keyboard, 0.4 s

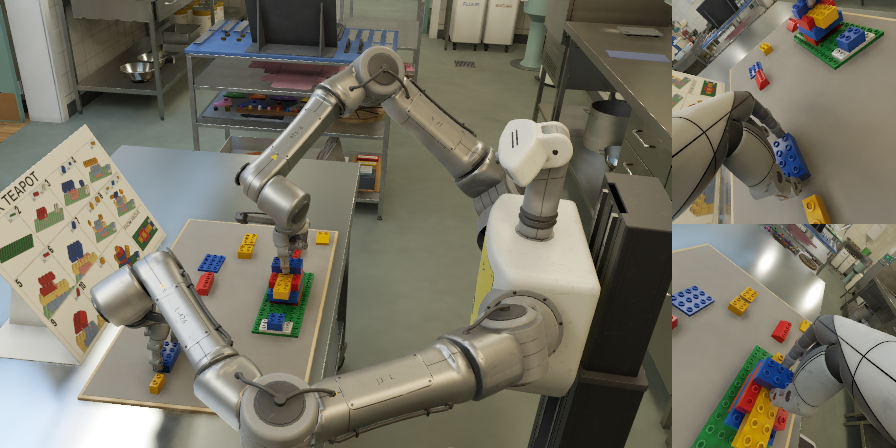R -79 766 1153, -1 100 -1, 11 1 99, 14, tips 15 29 133, 17 70 134, 7 48 68, -11 46 60. L -291 824 927, 0 100 0, -12 0 -99, 38, tips 12 -13 134, 16 -87 136, 7 -48 69, -11 -45 61. Base. Camera 1702, 2 50 87, 100 -3 0

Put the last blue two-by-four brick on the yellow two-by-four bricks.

R> f7 x14 L> x15 middle 0 -1 0 ring 0 -1 -1
